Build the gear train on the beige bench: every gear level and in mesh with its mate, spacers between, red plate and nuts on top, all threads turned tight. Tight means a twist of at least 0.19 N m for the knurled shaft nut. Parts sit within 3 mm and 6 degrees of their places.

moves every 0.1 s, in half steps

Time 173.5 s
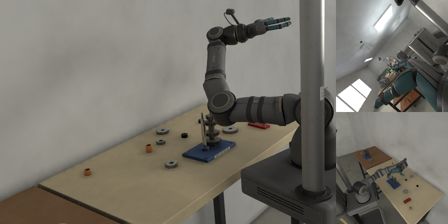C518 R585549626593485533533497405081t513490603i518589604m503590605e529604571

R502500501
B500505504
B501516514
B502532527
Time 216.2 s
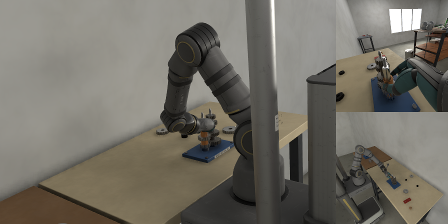C518 R513632601494563578600500507012t513523604i513557605m506538553e511543517

R497408480503482502500t500498500i500502500
R485384507504472501500t500494500i500506500m500500501
R472386542506464502500t500488500i500511500m500499505
R455428586506464502500t500484500i500515500
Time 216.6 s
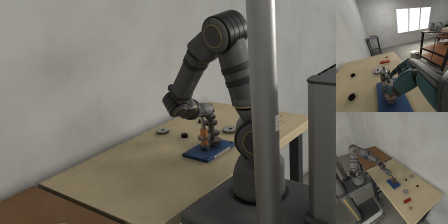C518 R511616601484561577598501520020t513517604i512563605m506537554e528536512

R443478617504468501500t500482500i500516500m500500505
R436528634503474500500m500500505
R432560636503476500500
R436580631502478501500m500500503
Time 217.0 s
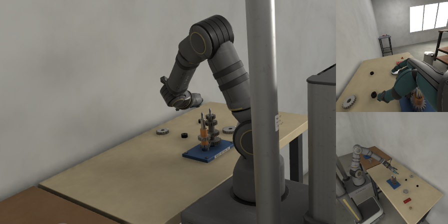C518 R501615620471560575593500536044t513500604i512579605m506537561e516541519

R438590628502480501500
R439596623499478502500
R437596622500476500500
R438594613498472499500
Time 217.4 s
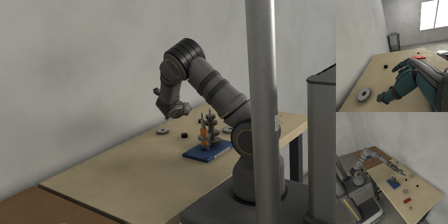C518 R490629641462559571588500547046t513499604i512579605m506537562e500557533

R445588601497472500500e465608576
R459570574497478500500
R473550547499486502500
R485528524
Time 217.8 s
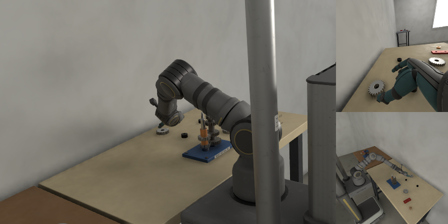C518 R482641654454560565582500558046t513499604i512579605m506537562e496571543

hold
hold
hold
hold
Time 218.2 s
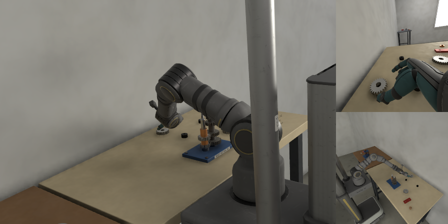C518 R481643655453560565581500559046t513499604i512579605m506537562e496573544

R492510511t500501500i500499500
R483522524t500506501i501495501
R474536540t500502500i500498500
R469542544t500505501i500495501
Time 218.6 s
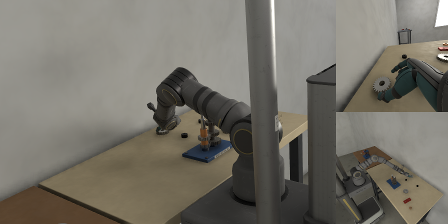C518 R478647659453560565581500559041t513502605i513576606m506537562e497577548

R475536539t500509500i500491500m500500498
R483524524t500499500i500501500m500500501
Ri500504499
R497504505
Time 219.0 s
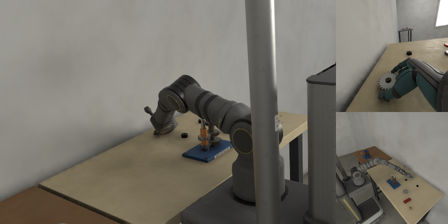C518 R476651663453560565581500558040t513503605i513575606m506537562e499584553

hold
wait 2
Rt500501500i500496500
Rt500504500i500494500
Ri500494500
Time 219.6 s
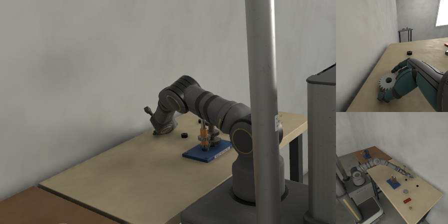C518 R475651663453560565581500559040t513503605i513573605m506537563e499584553

Ri500494500
Rt500503500i500494500
Rt500503500i500494500
Rt500503500i500501500
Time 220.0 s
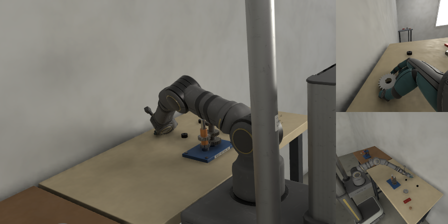C518 R475651663453560565581500559033t513506605i512568605m506537563e499584553

Rt500502500i500497500m500500499
Rt500507500i501492500m500500498
R502500501501500498500t501512499i502485498m500500497
Rt501513499
Rt501515499i501486498m500500497
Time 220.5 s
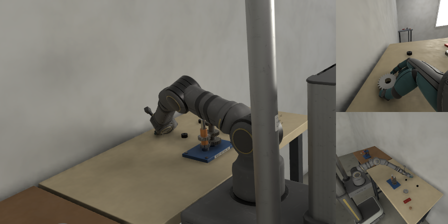C518 R475651664453560565581500559031t513507605i513565605m506537560e499584553

R501498498i501486498
R501490498m500500497
R503480492500502500500
R515456472500512500500
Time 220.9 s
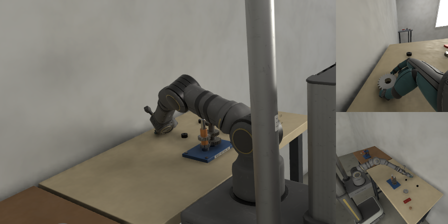C518 R476649663454560565581500558031t513508605i513565605m506537557e499583553

R531434443498524499500m500500497
R546418415498534499500
R557412396497540498500
R562410389497540498500m500501498
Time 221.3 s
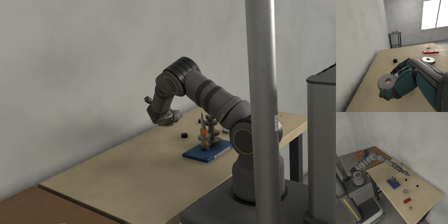C518 R483637650466561572590500543031t512508605i513565605m506537554e499569545

R563408388497538498500
R565406389497536498500e539404422
R565404389496536499500
R565406389496538499500
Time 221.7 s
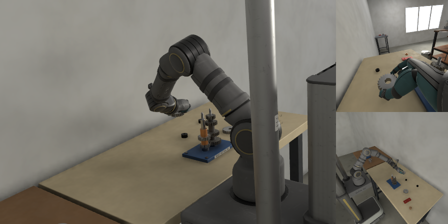C518 R494621632481562576597499524031t512507605i513565605m506538553e505553532

R567412386496538499500
R570424382496542499500
R573440380497544498500
R569466387497544498500
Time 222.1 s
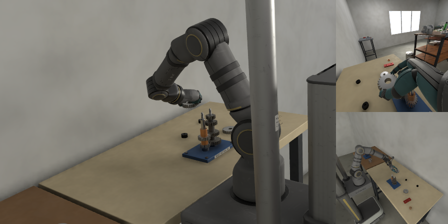C518 R506610613499563577600500502031t512507605i513565605m506538553e516542521

R561492401497540498500
R542510431497530500500
R525518461
hold
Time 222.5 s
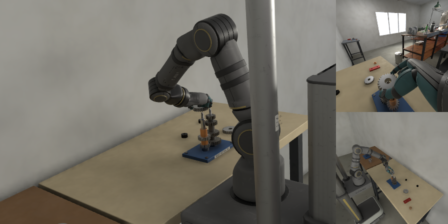C518 R513611602511564576599500486031t512507605i513565605m506538553e521539517

R503508495498504499500
hold
hold
hold
R502506501499502502500
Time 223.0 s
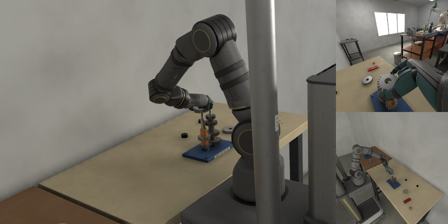C518 R513611602512565575599499485031t512507605i513565605m506538553e520539518

R503516502497504505500t502515499
R503528502
R502536501498504503500
R502538501
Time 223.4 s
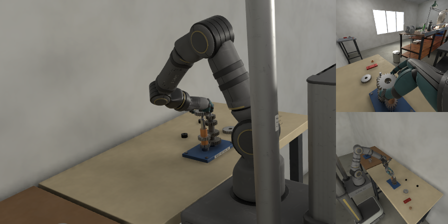C518 R514615602512566574599501483031t513508605i513565605m506538553e518540519

R500536500
R500536500
R500538500
R500536500
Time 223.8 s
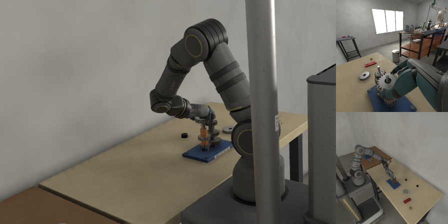C518 R514621602513566574598501482031t513508605i513565605m506538553e515542521

R502532501
R500528500
R500526500
hold
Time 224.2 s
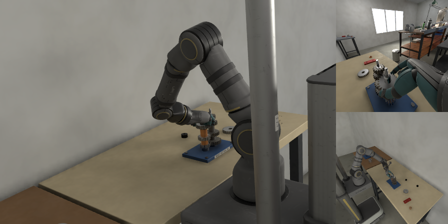C518 R514626602513566574598501482031t513508605i513565605m506538553e512544522

hold
R502502501
hold
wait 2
Rt501507499i501493499
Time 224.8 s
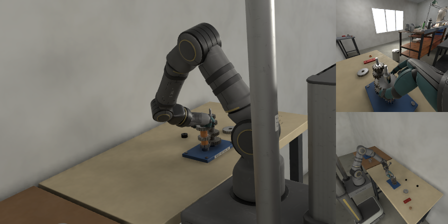C518 R514628602513566574598501482031t513508605i513565605m506538553e511544523

R498498499t500501500i500499500
R497492493t500499500i500501500
R497480490t500499500i500502500
R502444504498500499500t500498500i500502500
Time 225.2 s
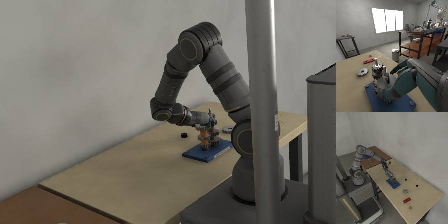C518 R513626601512566574598501483035t513506605i513568605m506538553e512544522

R511406525t500498500i500502500
R541390556t500495500i500508500m500499503
R573398580498500499500t500497500m500500505
R609432588t500499500m500500505
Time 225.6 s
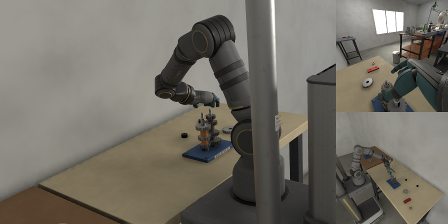C518 R520610610513567573598500482041t513502605i513575605m506537556e520540520

R634466588m500500505
R647502580m500500504
R650528576501500498500m500499504e496514544
R647550576
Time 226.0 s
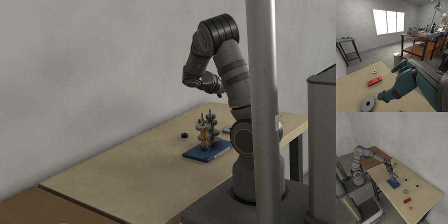C518 R543610623513567573598500482041t513502605i513575605m506537561e524540525

R643564575504500498500
R636578578506500499500
R628588579507500500500
R621596582507500500500
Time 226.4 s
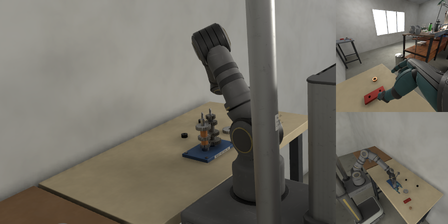C518 R565622636514565575598500482041t513502605i513575605m506536562e520548538

R615600583508500499500
R604604582
R590600577506500499500
R563582560504500501500
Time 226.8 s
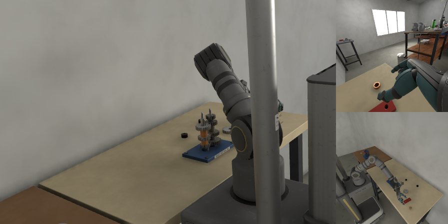C518 R582637649515562577598499482041t513502605i513575605m506536562e521564556

R539558542
R516532522
hold
hold
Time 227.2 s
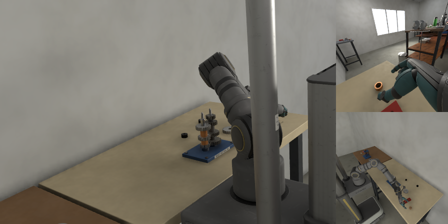C518 R585643653515561578598500482041t513502605i513575605m506536562e524572562

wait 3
R500500500
R501506508t500504500i500495500
R503516520501498498500t500510500i500489500
R507530535t500511500i500488500
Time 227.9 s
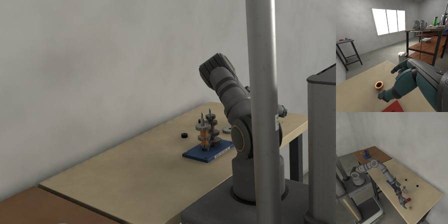C518 R586644654514561578598500482035t513506605i513571605m506536562e525573562

R509540549t500510500i500495500
R509540549502500501500t500498500
R508530537t500501499i501494499m500500499
R504518522t500499500i500498500m499500500
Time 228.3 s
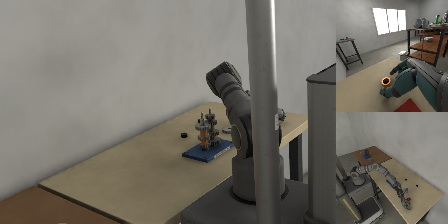C518 R587650662514561578598500482026t513511605i513564605m506536562e530581567

Rt500504500i500498500
Ri500498500
Rt500509499i501492499m500500498
Rt500514497i501487497m501500497
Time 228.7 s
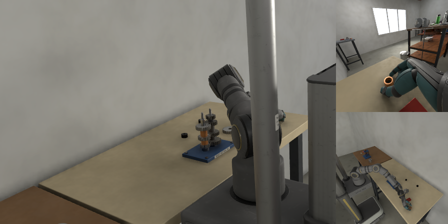C518 R587651663514561578598500482020t514515605i513560605m505536562e531583567

Rt499501500i499503500m500500501
Rt499497501i499504501
Rt500501500i500499500m500500502
Rt500507499i501491499m500500498
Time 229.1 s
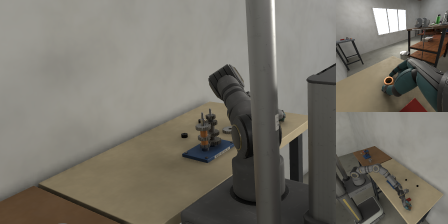C518 R587651663514561578598500482016t513519604i513559605m505536562e531583567

Rt501513497i502486497
Ri501489497m500500497
Rt500508498i500493498m500500497
Rt500504499i500497499
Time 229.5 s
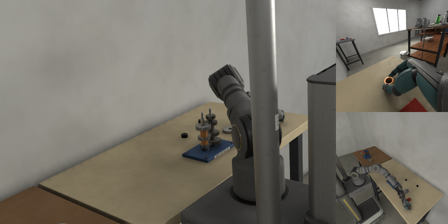C518 R587651663514561578598500482010t513522604i513554604m505536559e531583567

Rm500500497
R498496499
R498488499m500500498
R493474495500498500500
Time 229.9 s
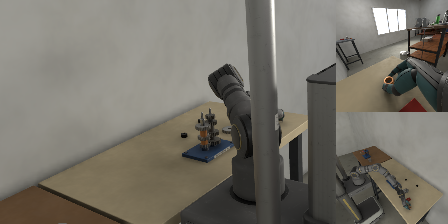C518 R587650663514560578598500482011t513522604i513555605m505536556e531582567

R474448479500494500500e465452477
R449422458498488499500e441422455
R421406436498484499500e421402431
R403404418500484500500i500495499m500501499e421394411
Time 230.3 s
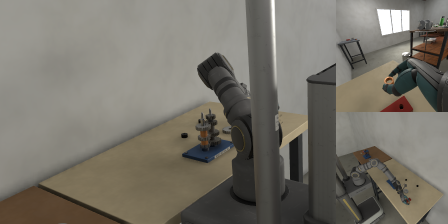C518 R579638656509561579599499489011t513522604i513555605m505536555e523572561

R392408410500484500500t500506499i500493499
R387414407500486500500t501507499i501492499m500501499
R384418407500486500500t500509499i501491498m500501499
R384420407500488500500t501510498i502490497m500501499
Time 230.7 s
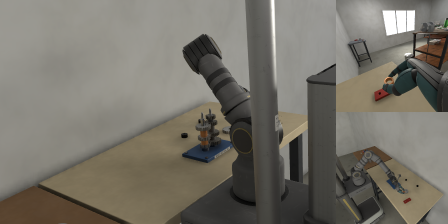C518 R560624641502560580600500497011t513522604i513555605m505538554e514555544

R383424406498490499500t501511497i502488496
R381428405498490499500m500500499
R376436401498490499500t501514496i501487496
R375444400
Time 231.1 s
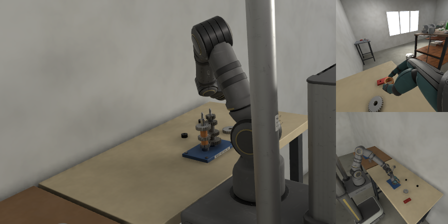C518 R541612625498560580600499503011t513523604i513554605m505538553e520542525

R373458396500492500500
R374470395
R383490399500494500500
R396506411
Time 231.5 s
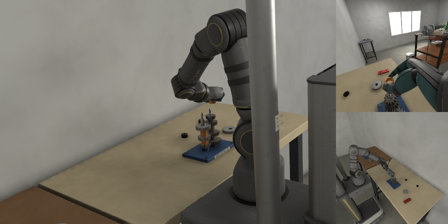C518 R521608609495560580600500506010t513523604i513554605m505538553e529536514

R425518436
R455520463
R480514483
hold
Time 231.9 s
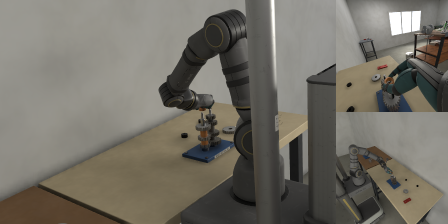C518 R514611602495560580600499507010t513523604i513554605m505538553e527537513

hold
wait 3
R498506506497500500500
R499514509
R499528509
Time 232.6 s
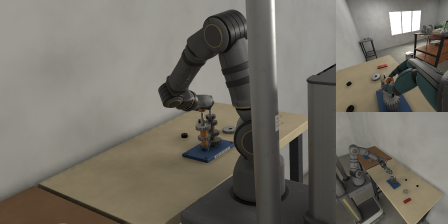C518 R513612602495561579600500507010t513523604i513554605m505538553e526537513

R501536506
R500540503
R502538501
R500538500
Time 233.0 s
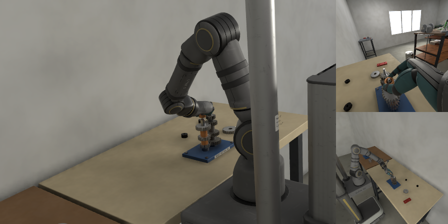C518 R513618603495561579600500507010t513523604i513554605m505538553e521538515

R500536500e465512504
R500536500
R500530500
R500520500
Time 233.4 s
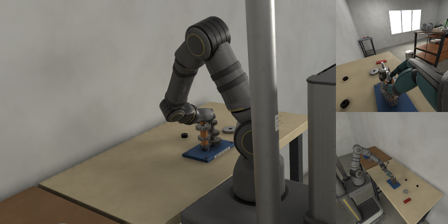C518 R513624603495561579600500507010t513523604i513554605m505538553e516540516

hold
hold
Rt501511498i502489497
R500502503t500507499i501493499
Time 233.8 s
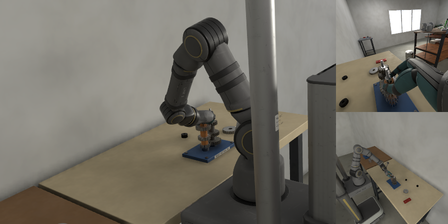C518 R513625603495561579600500507010t513523604i513554605m505538553e515541516

Rt500508498i502491498
Rt499507498i501492498
Rt500508498
R499500502t500503499i500496499
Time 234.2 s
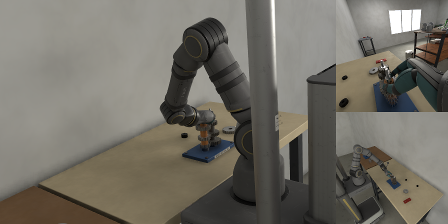C518 R513625603495561579600500507011t513522604i513554605m505538553e515541516

R500500500t500500501i500501500
R501496496500498500500t500499500
R503492490t500498500i500502500
R514468488497488500500t500498500i500502500
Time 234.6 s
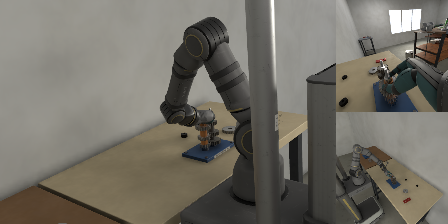C518 R513625602494561579600500508014t513521605i513556605m505538553e516540515

R530438489493474500500t500496500i500504500
R548416505487460498500t500492500i500510500m500499504
R563408525485450497500t500487500i500514500m500500505
R575414554485446497500t500483500i500517500m500500505
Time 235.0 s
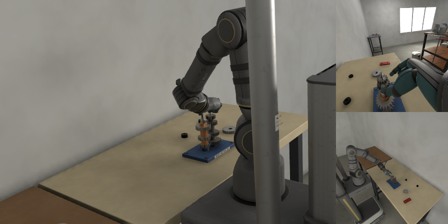C518 R519613602481566573597500526025t513513605i513565606m505537556e539535511

R581424575488444496500t500482500i500518500m500500505
R586444589491446496500m500500504
R586464596496450495500m500499504e523504499
R578484590500458497500
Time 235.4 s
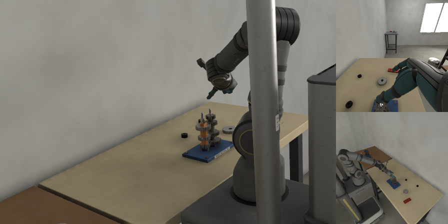C518 R532604614462571559585501553052t513496605i513583606m505537561e555536507

R565500581501466498500
R549510562500472500500
R535510550501478498500e387500552
R530514544503482500500e401510559
